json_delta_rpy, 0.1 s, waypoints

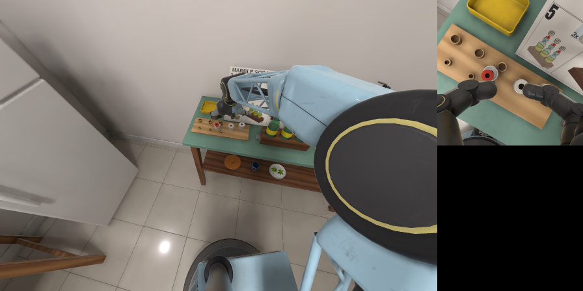R 53 846 122, -2 44 -90, 98 17 6, 35, tips 0 -31 158, 30 124 158, 0 28 160, -30 124 158. Base. Head 83 55. Camera -52 275 675, 7 56 -82, 99 -12 0

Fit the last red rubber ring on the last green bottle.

{"arm": {"position": {"x": -18.0, "y": 4.3, "z": -16.3}, "rotation": {"roll": 0.4, "pitch": 0.5, "yaw": -13.0}, "grip": 0.24, "thumb": {"thumb_x": 0.0, "thumb_y": 0.2, "thumb_z": -0.4}, "index": {"index_x": 0.0, "index_y": 1.2, "index_z": -0.5}, "middle": {"middle_x": 0.0, "middle_y": -0.2, "middle_z": 0.0}, "ring": {"ring_x": 0.0, "ring_y": 0.6, "ring_z": -0.1}}, "base": {"forward": -0.3, "left": 0.0, "turn_left": 0.0}, "head": {"pan": -0.1, "tilt": 0.0}}
